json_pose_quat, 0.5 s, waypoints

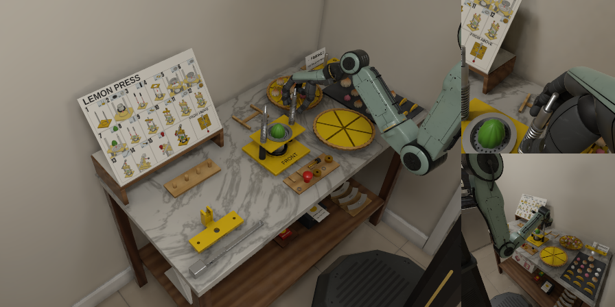R 561 50 188, 8 28 -96, 99 6 11, 35, tips 19 29 148, 31 84 150, 9 83 150, -13 48 80. Base. Camera -173 969 1116, 54 -46 -71, -66 -75 -1
{"arm": {"position": [0.561, 0.050, 0.188], "rotation": [0.066, -0.671, -0.727, -0.134], "gripper": 0.035, "thumb": [0.019, 0.029, 0.148], "index": [0.031, 0.084, 0.150], "middle": [0.009, 0.083, 0.150], "ring": [-0.013, 0.048, 0.080]}, "base": [0.000, 0.000, 0.000]}

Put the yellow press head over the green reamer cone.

{"arm": {"position": [0.567, 0.017, 0.204], "rotation": [0.062, -0.675, -0.723, -0.135], "thumb": [0.019, 0.029, 0.149], "index": [0.031, 0.083, 0.150]}}
